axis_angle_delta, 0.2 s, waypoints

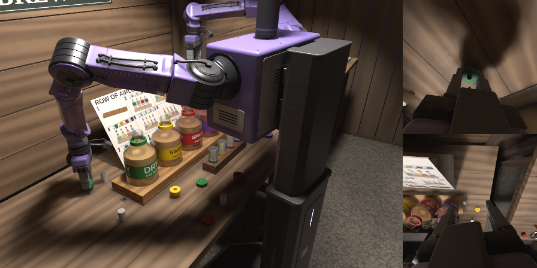R 580 -252 317, 0 0 -100, 35 -94 -1, 74. L 471 407 37, 0 0 -100, 80 -60 0, 35. Base. Camera -410 757 671, 61 -64 -46, -73 -68 -1

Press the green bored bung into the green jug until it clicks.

right position: 0.0 0.0 0.0
left position: 0.2 -1.5 4.6; rotation: 0.00 0.00 -1.00 3.5; gripper: 2.5
base: 0.0 0.0 0.0
